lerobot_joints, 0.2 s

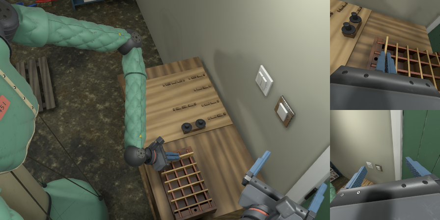R joints 44 32 -3 104 -100 66 -25, 879 -307 691, 65 75 -12, 76 -65 7, 110. L joints 54 29 -101 110 -3 -96 -69, 672 41 84, 79 25 -57, 30 -95 0, 4. Torso joints 890. Camera 611 -566 1285, 1 58 -81, 100 -2 0
{"right_j1.pos": 44.4, "right_j2.pos": 32.4, "right_j3.pos": -3.4, "right_j4.pos": 104.0, "right_j5.pos": -99.7, "right_j6.pos": 65.6, "right_j7.pos": -24.7, "right_grip.pos": 100, "left_j1.pos": 54.1, "left_j2.pos": 28.8, "left_j3.pos": -101.0, "left_j4.pos": 109.8, "left_j5.pos": -3.4, "left_j6.pos": -95.7, "left_j7.pos": -69.4, "left_grip.pos": 4, "t1.pos": 890.5}

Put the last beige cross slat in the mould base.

{"right_j1.pos": 44.4, "right_j2.pos": 32.4, "right_j3.pos": -3.4, "right_j4.pos": 103.9, "right_j5.pos": -99.7, "right_j6.pos": 65.6, "right_j7.pos": -24.8, "right_grip.pos": 100, "left_j1.pos": 53.7, "left_j2.pos": 28.6, "left_j3.pos": -101.2, "left_j4.pos": 109.0, "left_j5.pos": -3.8, "left_j6.pos": -95.2, "left_j7.pos": -69.1, "left_grip.pos": 0, "t1.pos": 890.5}
